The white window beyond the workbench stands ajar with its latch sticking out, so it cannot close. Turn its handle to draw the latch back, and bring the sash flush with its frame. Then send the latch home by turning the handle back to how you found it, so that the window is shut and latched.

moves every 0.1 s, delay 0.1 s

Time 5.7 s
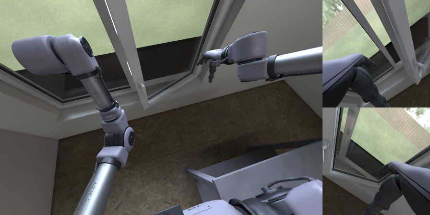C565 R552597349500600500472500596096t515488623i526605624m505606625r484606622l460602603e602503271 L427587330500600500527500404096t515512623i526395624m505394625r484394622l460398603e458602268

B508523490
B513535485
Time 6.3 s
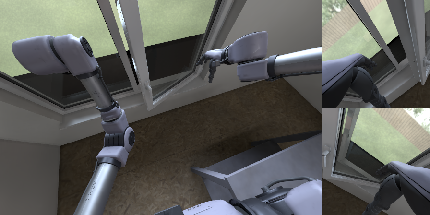C565 R552597349500600500472500596096t515488623i526605624m505606625r484606622l460602603e604503271 L427587330500600500527500404096t515512623i526395624m505394625r484394622l460398603e461602267

B524564472
B524562473
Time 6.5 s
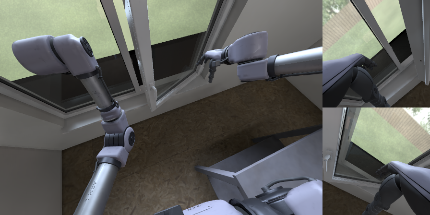C565 R552597349500600500472500596096t515488623i526605624m505606625r484606622l460602603e605503271 L427587330500600500527500404096t515512623i526395624m505394625r484394622l460398603e461602267

B522559474
B520553477
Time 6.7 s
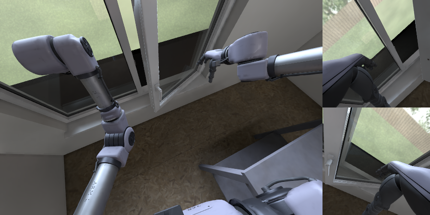C565 R552597349500600500472500596096t515488623i526605624m505606625r484606622l460602603e605503271 L427587330500600500527500404096t515512623i526395624m505394625r484394622l460398603e461602267

B517548479
B514539483
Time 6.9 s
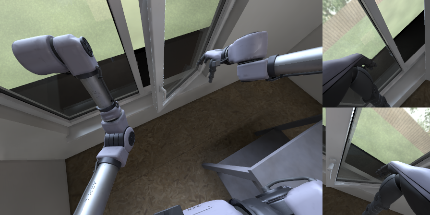C565 R552597349500600500472500596096t515488623i526605624m505606625r484606622l460602603e602503271 L427587330500600500527500404096t515512623i526395624m505394625r484394622l460398603e458602268

B510528488
B506516493
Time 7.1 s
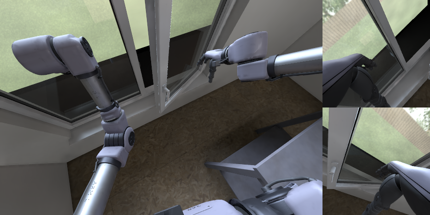C565 R552597349500600500472500596096t515488623i526605624m505606625r484606622l460602603e602503271 L427587330500600500527500404096t515512623i526395624m505394625r484394622l460398603e458602268

hold
hold
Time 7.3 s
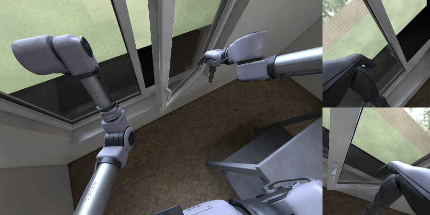C565 R552597349500600500472500596096t515488623i526605624m505606625r484606622l460602603e602503271 L427587330500600500527500404096t515512623i526395624m505394625r484394622l460398603e458602268

hold
hold
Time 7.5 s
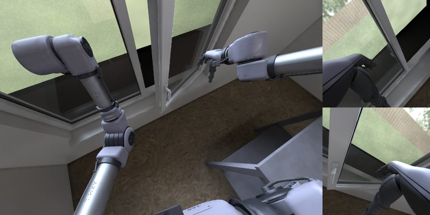C565 R552597349500600500472500596096t515488623i526605624m505606625r484606622l460602603e602503271 L427587330500600500527500404096t515512623i526395624m505394625r484394622l460398603e458602268

hold
R500501500 L500501500
R500504500e500504500 L500504500e500504500
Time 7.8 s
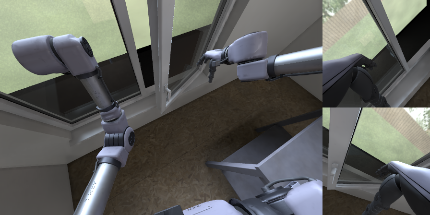C565 R552597349500600500472500596096t515488623i526605624m505606625r484606622l460602603e602503271 L427587330500600500527500404096t515512623i526395624m505394625r484394622l460398603e458602268

R500510500e500510500 L500510500e500510500
R500517500e500517500 L500517500e500517500
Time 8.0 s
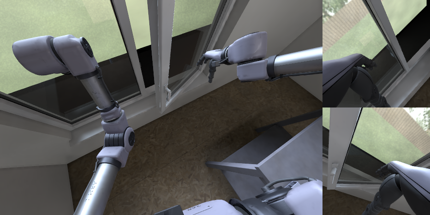C565 R552597349500600500472500596096t515488623i526605624m505606625r484606622l460602603e602503271 L427587330500600500527500404096t515512623i526395624m505394625r484394622l460398603e458603268

R500521500e500521500 L500521500e500521500
R500526500e501525502 L500526500e501525499
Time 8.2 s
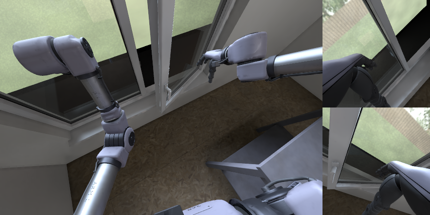C565 R552597349500600500472500596096t515488623i526605624m505606625r484606622l460602603e602504271 L427587330500600500527500404096t515512623i526395624m505394625r484394622l460398603e458603268

R500527500e502526503 L500527500e501526498
R500525500e501524502 L500525500e501524499
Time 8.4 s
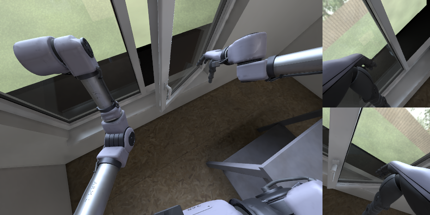C565 R552598349500600500472500596096t515488623i526605624m505606625r484606622l460602603e602504271 L427588330500600500527500404096t515512623i526395624m505394625r484394622l460398603e458603268

R500521500e500521500 L500521500e500521500
R500522500e500522500 L500521500e500522500
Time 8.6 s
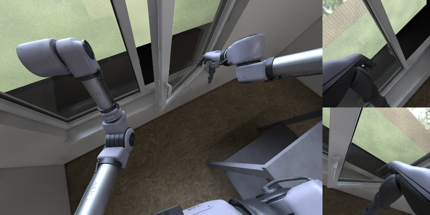C565 R552598349500600500472500596096t515488623i526605624m505606625r484606622l460602603e602504272 L427589330500600500527500404096t515512623i526395624m505394625r484394622l460398603e458604267

R500522500e500522500 L500522500e500522500
R500521500e500521499 L500520500e500521501
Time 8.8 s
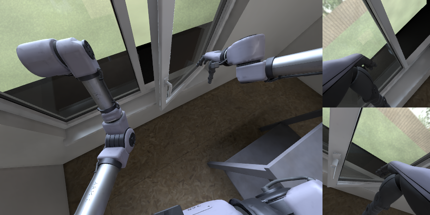C565 R552598349500600500472500596096t515488623i526605624m505606625r484606622l460602603e602504272 L427589330500600500527500404096t515512623i526395624m505394625r484394622l460398603e458604267

R500520500e500521499 L500520500e500521501
R500522500e500522500 L500522500e500522500
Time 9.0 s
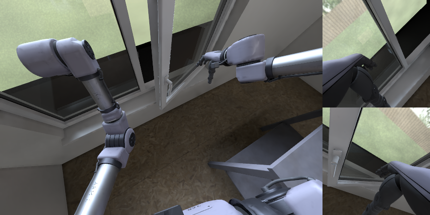C565 R552598349500600500472500596096t515488623i526605624m505606625r484606622l460602603e602504272 L427589330500600500527500404096t515512623i526395624m505394625r484394622l460398603e458604267

R500523500e500522500 L500524500e500523499
R500521500e500521500 L500521500e500521500
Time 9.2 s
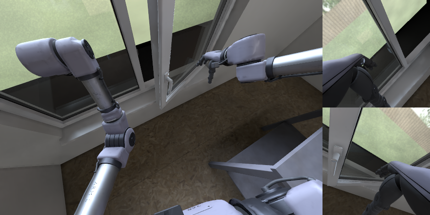C565 R552598349500600500472500596096t515488623i526605624m505606625r484606622l460602603e602504272 L427589330500600500527500404096t515512623i526395624m505394625r484394622l460398603e458604267

R500520500e500521500 L500520500e500520500
R500520500e500521500 L500520500e500520500
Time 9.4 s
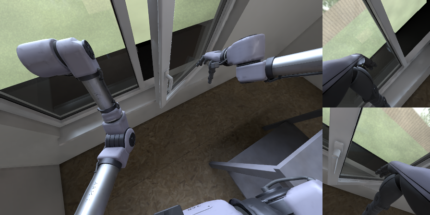C565 R552598349500600500472500596096t515488623i526605624m505606625r484606622l460602603e602504272 L427589330500600500527500404096t515512623i526395624m505394625r484394622l460398603e458604267

R500521499e500521500 L500521500e500521500
R500520500e500520499 L500520500e500520500
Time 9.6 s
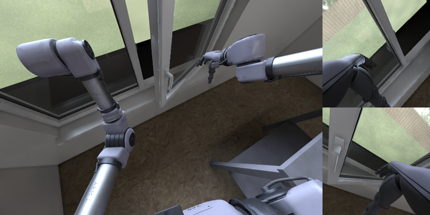C565 R552598349500600500472500596096t515488623i526605624m505606625r484606622l460602603e602504272 L427589330500600500527500404096t515512623i526395624m505394625r484394622l460398603e458604267

R500517500e499519498 L500517500e499518501
R500513500e498515496 L500512500e499515503
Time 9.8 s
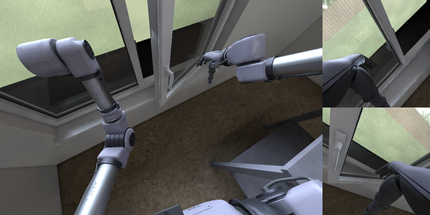C565 R552598349500600500472500596096t515488623i526605624m505606625r484606622l460602603e602505271 L427589330500600500527500404096t515512623i526395624m505394625r484394622l460398603e458604267

L500506500
hold
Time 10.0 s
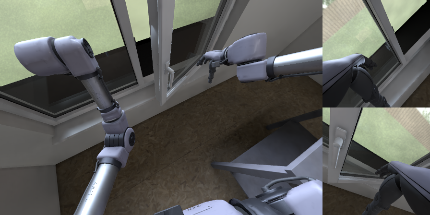C565 R552597349500600500472500596096t515488623i526605624m505606625r484606622l460602603e602504271 L427587330500600500527500404096t515512623i526395624m505394625r484394622l460398603e458603268

hold
hold
